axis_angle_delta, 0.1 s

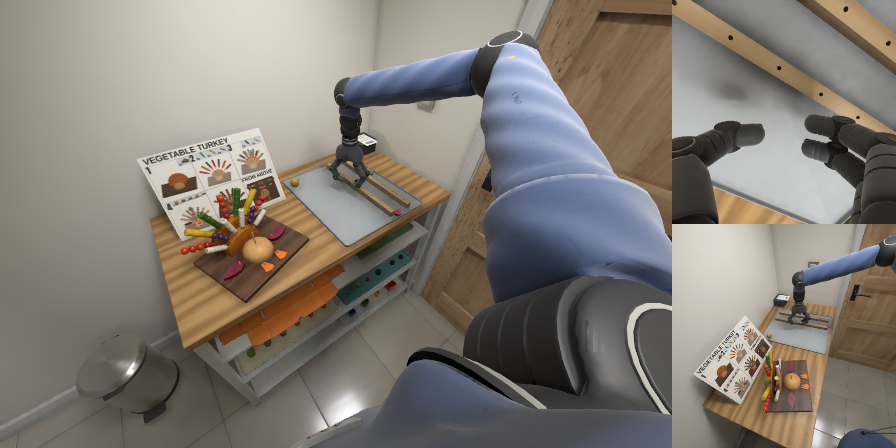R 851 -542 64, -1 0 -100, -85 -53 1, 41, tips 0 -32 159, 15 31 160, -15 31 160. Base. Camera 127 -51 666, 62 -37 -69, -51 -86 0

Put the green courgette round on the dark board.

position: 2.4 -4.6 -0.1; rotation: -0.13 -0.08 -0.99 7.1; gripper: 4.1; thumb: 0.0 0.0 0.0; index: 0.0 0.0 0.0; middle: 0.0 0.0 0.0
base: 0.0 0.0 0.0
